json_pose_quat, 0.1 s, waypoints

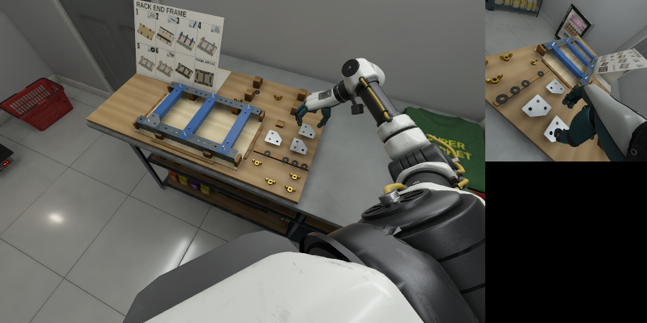R 435 -486 115, 1 2 -100, 63 78 2, 52, tips 15 13 124, 24 80 125, 6 80 125, -9 39 65, -21 38 58. Base. Head -26 57. Camera 54 -37 709, 48 -23 -84, -44 -90 0
{"arm": {"position": [0.435, -0.486, 0.115], "rotation": [0.002, 0.332, 0.943, 0.010], "gripper": 0.052, "thumb": [0.015, 0.013, 0.124], "index": [0.024, 0.080, 0.125], "middle": [0.006, 0.080, 0.125], "ring": [-0.009, 0.039, 0.065], "little": [-0.021, 0.038, 0.058]}, "base": [0.000, 0.000, 0.000], "head": [-0.451, 1.001]}

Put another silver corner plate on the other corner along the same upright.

{"arm": {"position": [0.435, -0.486, 0.114], "rotation": [0.003, 0.336, 0.942, 0.008], "gripper": 0.056, "thumb": [0.015, 0.009, 0.124], "index": [0.024, 0.084, 0.125], "middle": [0.006, 0.085, 0.125], "little": [-0.021, 0.039, 0.059]}, "head": [-0.451, 0.997]}
